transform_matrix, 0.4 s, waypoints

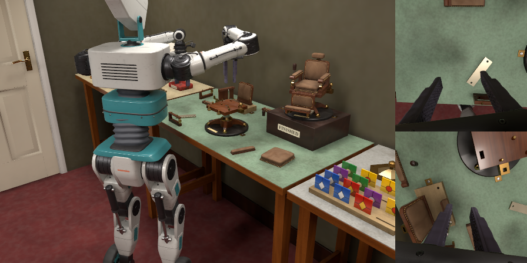R 488 -339 193, 0 1 -100, -50 86 1, 36. L 452 -78 177, 0 0 -100, -42 -91 0, 76. Base. Camera -1421 -805 753, 87 30 -40, 31 -95 -4
right matrix: -0.865 -0.502 -0.001 0.488 -0.502 0.865 0.005 -0.339 -0.001 0.005 -1.000 0.193; gripper: 0.036
left matrix: 0.908 -0.418 0.002 0.452 -0.418 -0.908 -0.001 -0.078 0.002 0.000 -1.000 0.177; gripper: 0.076
base: 0.000 0.000 0.000

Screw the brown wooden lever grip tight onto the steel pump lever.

right matrix: -0.865 -0.502 -0.001 0.501 -0.502 0.865 0.004 -0.472 -0.001 0.004 -1.000 0.108
left matrix: 0.908 -0.418 0.002 0.452 -0.418 -0.908 0.000 -0.078 0.002 0.000 -1.000 0.177
